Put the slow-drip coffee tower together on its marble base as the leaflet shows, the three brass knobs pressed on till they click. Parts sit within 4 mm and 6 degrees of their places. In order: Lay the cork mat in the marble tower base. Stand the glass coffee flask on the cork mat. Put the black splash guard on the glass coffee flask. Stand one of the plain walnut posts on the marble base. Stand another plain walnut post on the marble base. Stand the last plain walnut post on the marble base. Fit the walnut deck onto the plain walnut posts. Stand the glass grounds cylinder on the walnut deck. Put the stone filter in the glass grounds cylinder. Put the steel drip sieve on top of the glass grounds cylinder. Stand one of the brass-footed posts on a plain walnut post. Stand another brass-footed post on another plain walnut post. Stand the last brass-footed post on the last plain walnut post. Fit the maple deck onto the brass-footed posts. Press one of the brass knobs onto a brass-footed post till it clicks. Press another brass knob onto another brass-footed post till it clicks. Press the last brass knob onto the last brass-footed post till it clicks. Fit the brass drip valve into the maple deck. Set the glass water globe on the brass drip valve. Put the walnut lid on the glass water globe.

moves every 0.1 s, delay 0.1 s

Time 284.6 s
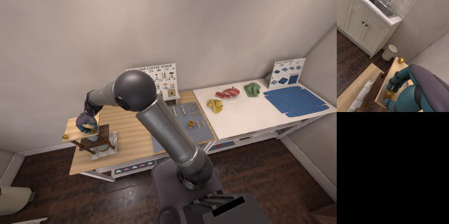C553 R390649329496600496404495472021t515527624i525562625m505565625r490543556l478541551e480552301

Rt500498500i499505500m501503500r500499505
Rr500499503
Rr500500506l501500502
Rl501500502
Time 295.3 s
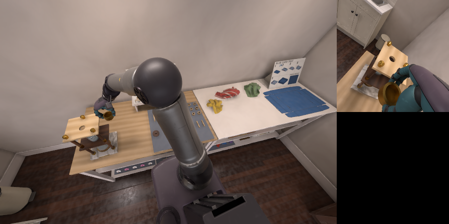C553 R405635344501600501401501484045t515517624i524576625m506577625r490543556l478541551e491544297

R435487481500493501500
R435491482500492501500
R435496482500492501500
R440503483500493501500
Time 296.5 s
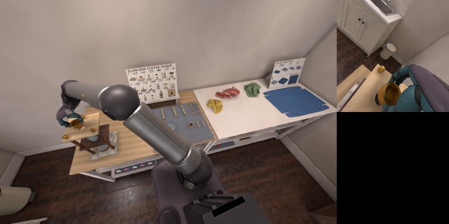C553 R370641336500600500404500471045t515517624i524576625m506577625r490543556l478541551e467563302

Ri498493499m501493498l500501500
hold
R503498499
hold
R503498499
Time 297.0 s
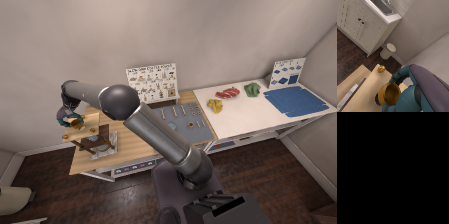C553 R370641336500600500404500471045t515517624i523576625m507576625r490543556l478542551e467563302

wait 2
R501499500501500500500
R501500500
R501501500
R502502500
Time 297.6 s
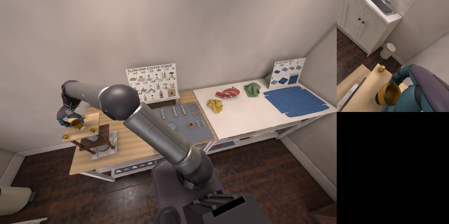C553 R370641336500600501404500471045t515517624i523576625m507576625r490543556l478542551e467563302

R502505500
R502508499
R501513499
R501517498
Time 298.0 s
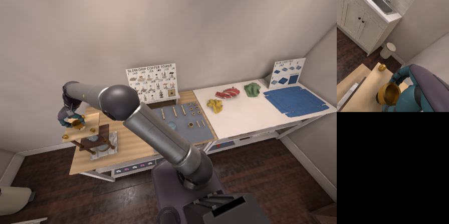C553 R370643336500600501404500471045t515517624i523576625m507576625r490543556l478542551e467564302

R501519499
R502517499
R502510499
R502504499
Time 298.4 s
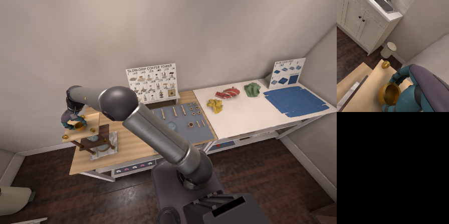C553 R370650336500600501404500471045t515517624i523576625m507576625r490543556l478542551e466566303

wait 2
Rt500508499i500496500m500497499
Rt500499500i500499500m500499500
Rt500498500i500502500m500502500
Rt500496500i500504500m500504500
Rt500495500i500507500m500507500r500499502l500499501
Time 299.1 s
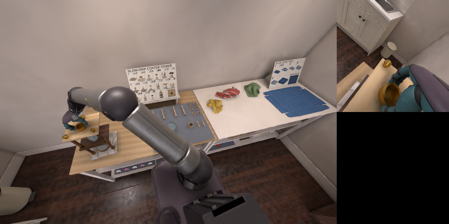C553 R370650336500600501404500471050t515514624i523579625m507579625r490543556l478542551e465566303

Ri500505500m500505500r500496504l501498505
Rt500498500r500499505l500499503
Rr500499503l501499505
Rr500501504l501499504
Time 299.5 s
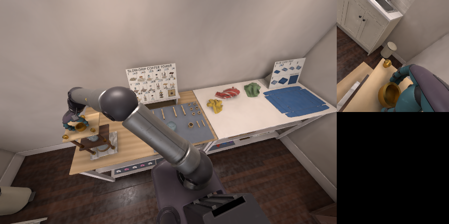C553 R370650336500600501404500471059t515510624i523583625m507584625r490541561l478540555e465566303

hold
Rr500500503l500499502
Rr500500502
R501496499l500500501
R502490499r500499501
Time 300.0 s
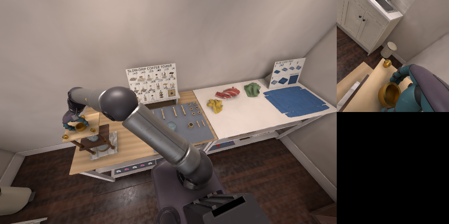C553 R370650336500600501404500471059t515510624i523583625m507584625r490541565l478539559e465566303

R504481500r500499501
R509473501
R520472504500502500500t500495500i500505500m500505500
R536478508500504500500e526474498
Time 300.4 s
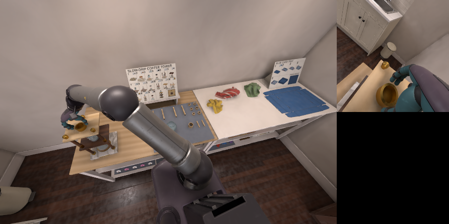C553 R371644336500600501404500471059t515510624i523584625m507584625r490540566l478539560e468562301

R552487513500505500500e535469499
R563496516500506500500e539469501
R568504517500506500500
R569510517500507500500
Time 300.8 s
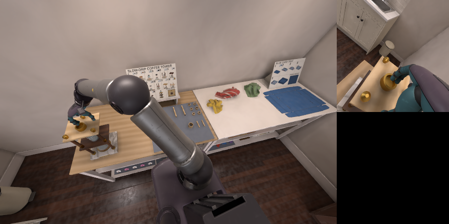C553 R391641341499600501403500478068t515505624i523588625m507588625r490540566l478539560e480552301

R569513517500507499500
R569515517500507499500
R568517517500506499500
R568519517500506500500
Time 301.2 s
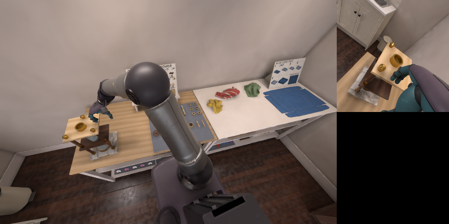C553 R413646346500600501401500485068t515505624i523588625m507588625r490540566l478539560e492545300

R567521516499506500500e528492507
R567522516499506500500e526494509
R567523516500506500500e524496510
R567524516500506499500e520497511
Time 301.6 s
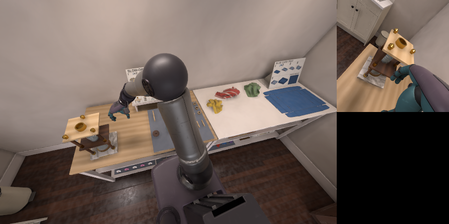C553 R433652350500600501400500492068t515505624i523588625m507588625r490540566l478539560e501543302

R566524516500507499500
R565525517500507500500
R565527516500506500500
R565528516500506500500
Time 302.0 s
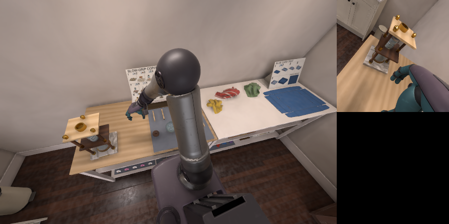C553 R457662356500600501400500500068t515505624i523588625m507588625r490540566l478539560e507543307

R564529516500506500500
R564530516500506500500
R563532516500506500500
R562534515500506500500
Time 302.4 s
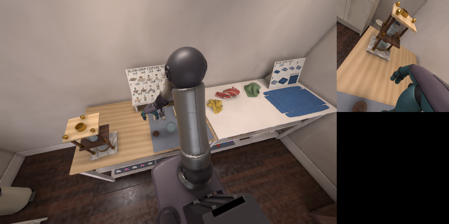C553 R476671360500600501400499506068t515505624i523588625m507588625r490540566l478539560e512547315

R560537515500506499500
R558539514500506499500e524525537
R553541513500505500500
R546542511500504500500
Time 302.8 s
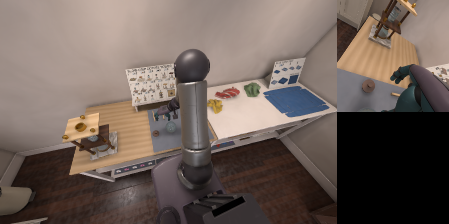C553 R496684365500600500401500513068t515505624i523588625m507588625r490540566l478539560e520555327

R533538507500503500500
R519531504
R509520501
R503511500
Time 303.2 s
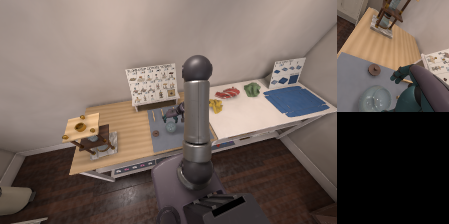C553 R506697367500600500401500516068t515505624i523588625m507588625r490540566l478539560e525563336

hold
hold
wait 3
R500499499
R499499499
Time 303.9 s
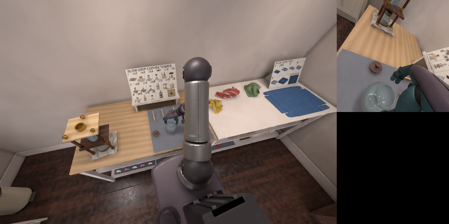C553 R507698367500600500401500517068t515505624i523588625m507588625r490540566l478539560e525564337

hold
hold
hold
R501505499t500501500
R501511499t501508500i500497500m500496500
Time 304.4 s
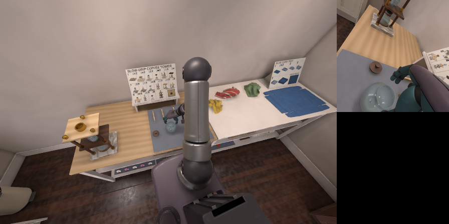C553 R506698367500600500401500517068t515505624i523588625m507588625r490540566l478539560e525564337

R501516499t500503500m500497500
R500516499t500510500i500495500m500495500r500500499l500500499
R500512499t500498500i500499500m500499500r500500501l501500500
Rr500500501
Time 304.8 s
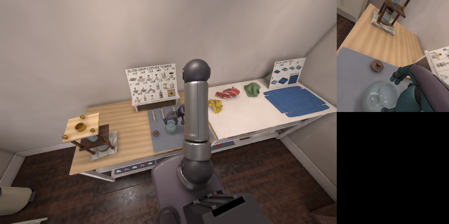C553 R506703367500600500401500517056t515513625i523584625m507584625r490540565l479539559e526568340

Rm500501500
Rt500504500i500495500m500495500
Rt500505500
Ri500495500m500495500
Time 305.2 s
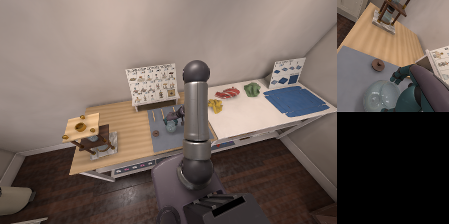C553 R506704367500600500401500517056t515511625i523582625m507582625r490540566l479539560e526569340

Rt500504500i500495500m500495500
Rt500499500i500495500m499500500
Rt500504500i500498500m500498500
Rt501516498i500495499m500494498r500500497l500500498
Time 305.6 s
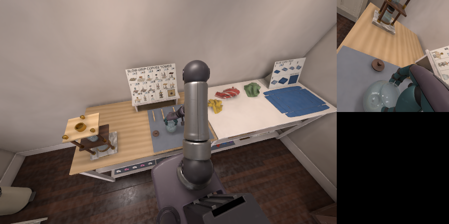C553 R506704367500600500401500517052t515512625i523578626m506579625r490540566l479539560e526569340

Rt502527495i499490498m500488497
Rt502528494i499487498m499487497r500500497l500500497
Rt502528493i499485497m499485496r500500497
Rt502528494m500484496r500500497l501501498
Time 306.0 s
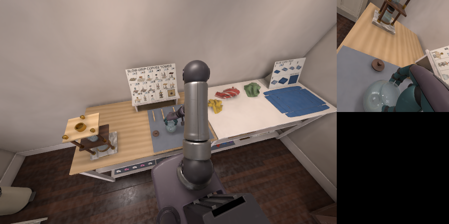C553 R506704367500600500401500517048t515515624i524578625m506579625r490540563l479539556e526569340

Rr500500497l501501498
Rr500500497l500501498
hold
Rr500501497l500500498
R501496499
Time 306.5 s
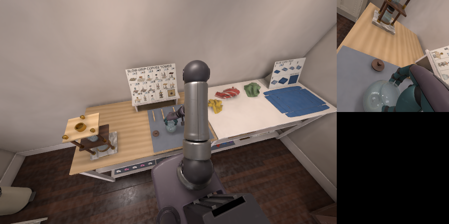C553 R506704367500600500401500517048t515515624i524577625m507578625r490540558l479540553e526569340

R501489499l500501498
R500477499
R498462498m499485496r499501499l500501499
R493449497500499500500
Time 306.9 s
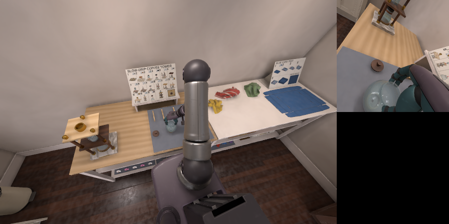C553 R506698367500600500401500517048t515515624i524577625m507578625r490541557l478541552e525564336

R485439495500498500500
R476437492500497500500r500502499
R467438490500496500500
R460441488499495500500
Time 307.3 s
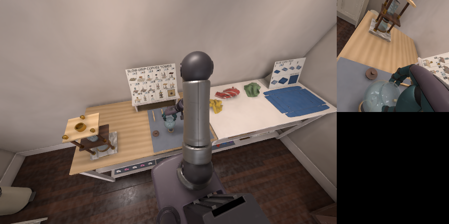C553 R501680366500600501401500514048t515515624i524577625m506578625r490543556l478542551e519550322

R455445486499494500500
R451448485500493500500
R448452485500493500500
R446455485500492500500
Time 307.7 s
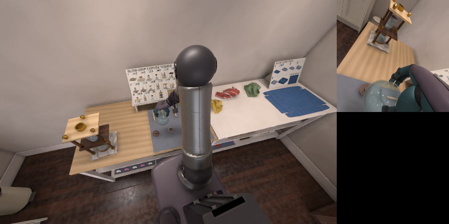C553 R486662362500600500400500507048t515515624i524577625m506578625r490543556l478542551e514542306

R444457484500492500500
R443459483500492500500
R441461483500492501500
R440463483500492501500e496497486
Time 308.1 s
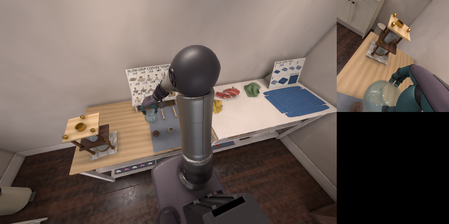C553 R466648358501600500400501498048t515515624i524577625m506578625r490543556l478542551e511538297

R440465483500492501500
R439466482500492501500
R439467482500492500500
R438469481500491500500
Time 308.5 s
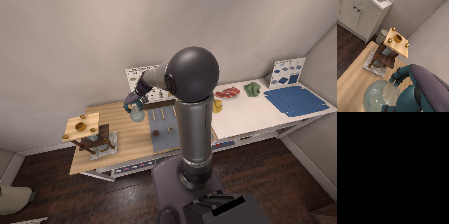C553 R446636353500600500401500489048t515515624i524577625m506578625r490543556l478542551e508538294

R437470482500491500500
R437471482500491501500t503528494i498485498
R436473481500491501500
R436474481500491501500
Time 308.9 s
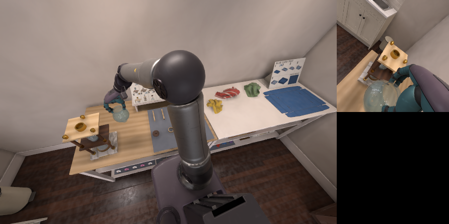C553 R424627348500600500402501478048t515515624i524578625m506578625r490543556l478542551e501540296

R436476481500491501500
R435477481500491501500
R435479481500491501500
R434481481500491501500e458527513
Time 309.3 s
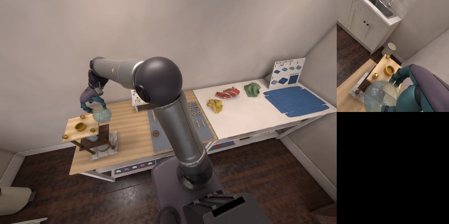C553 R399618342500600500406500467048t516515625i523578626m506578625r490543556l478542551e489546299

R434485481501491500500e452533510
R438490482501492500500e450537507
R445497484501493501500e451539504
R458503487500494501500e461535501
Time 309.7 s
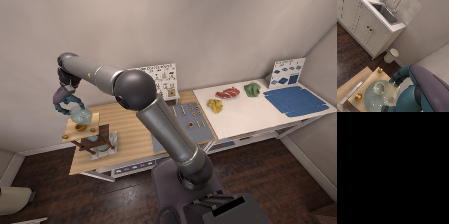C553 R379615338501600501409501458048t516515625i523578626m506578625r490543556l478542551e474558302

R474509491e473525500
R488509495e485514499
hold
R501501499
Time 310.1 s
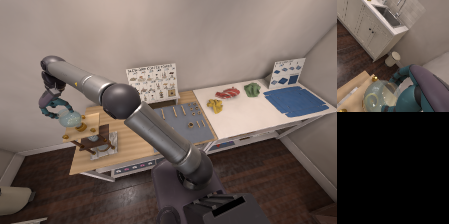C553 R370618335500600501411500455048t516515625i523578626m506578625r490543556l478542551e467564302

hold
hold
hold
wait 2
R503498499
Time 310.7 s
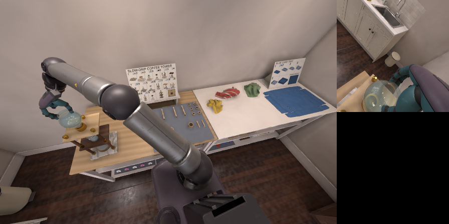C553 R370618335500600501411500455048t516515625i523578626m506578625r490543556l478542551e467564302

hold
hold
hold
Rt501528493
hold
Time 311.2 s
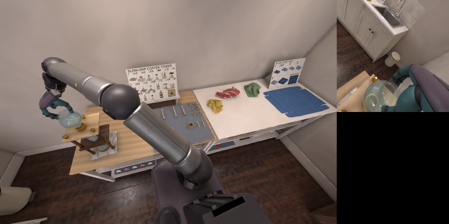C553 R370618335500600501411500455048t516515624i523578626m506578625r490543556l478542551e467563302

hold
R502501500
R501502500
R501504500
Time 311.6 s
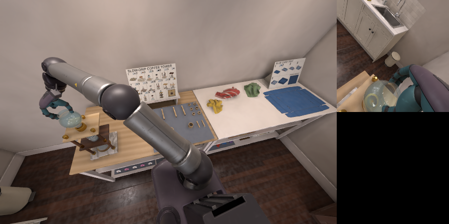C553 R370619336500600501411500455048t515515624i523578626m506578625r490543556l478542551e467563303

R501505500
R502508500
R502509499
R502507499
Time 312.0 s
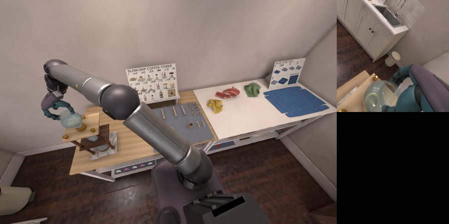C553 R370622336500600501411500455048t515515624i523578626m506578625r490543556l478542551e467564303

hold
hold
hold
R502502499
R502505498501500501500
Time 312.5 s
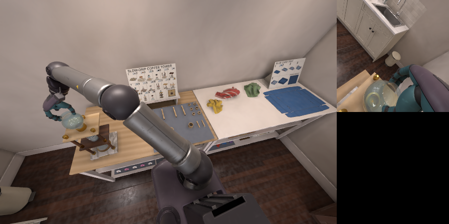C553 R370623336500600501411500455048t515515624i523578626m506578625r490543556l478542551e467564303

R503507498
R503506498t501521496i499488498m500489497
Rt500507499i500496499m500496499
R502501499t500499500i500501500m500501500
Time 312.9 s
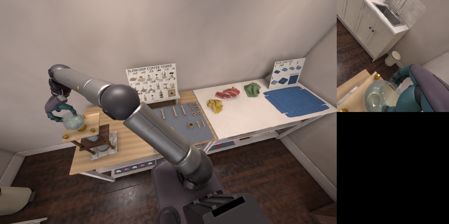C553 R370625336499600501411500455049t515514624i524578625m506578625r490543556l478542551e467563302

Rt500497500i500503500m500503500
Rt500496500i500505500m500505500
Rt500494500i500508500m500508500r500498504l501498502
Rt500496500i500505500m500505500l501497503
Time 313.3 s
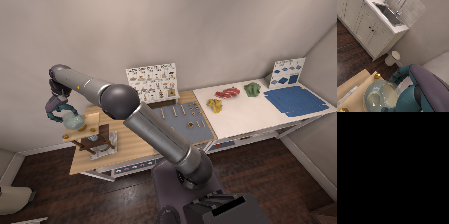C553 R370625336499600501411500455062t515508624i524585626m506585625r490542558l479540552e467563302

Rt500499500i500502500m500502500r500498507l500498505
Rr500500504
Rr500500502l500500503
Rr500500502
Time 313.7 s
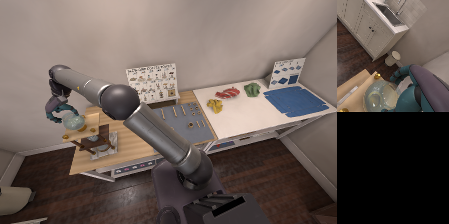C553 R370625336499600501411500455063t515508624i524586626m506586625r490541564l478539558e467563302

Rl501500502
R501498499r500500502
R501492499r500500502l500500502
R502484499l500500501
R506472500
R511464501t500507500i500494500m500494500
